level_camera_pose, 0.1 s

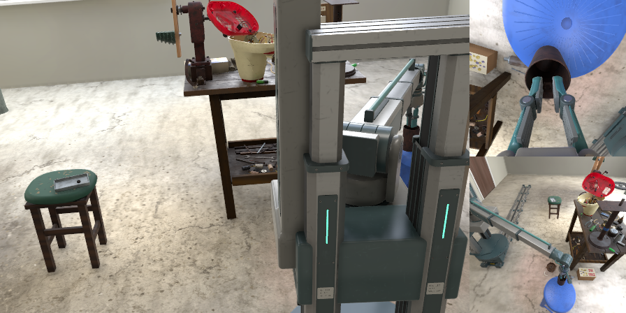R 717 814 1936, 5 100 2, 40 0 -92, 14. Base. Camera 1340, -3 43 90, 100 6 0
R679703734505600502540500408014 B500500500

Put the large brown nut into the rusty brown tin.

R680714734500600500540500408000
